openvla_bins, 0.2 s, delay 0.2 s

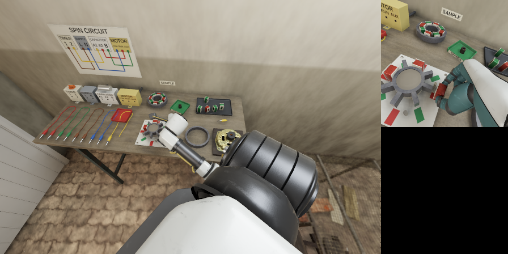R -125 6 782, -37 54 76, 12 -78 61, 11, tips 15 29 124, 15 65 125, 6 45 63, -10 43 56, -22 42 51. Base. Head -49 52. Camera 685, 0 -61 -79

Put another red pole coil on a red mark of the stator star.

127 128 128 128 128 128 0 128 128 128 128 128 128 128 128 128 128 128 128 128 128 128 128 128 128 128 128
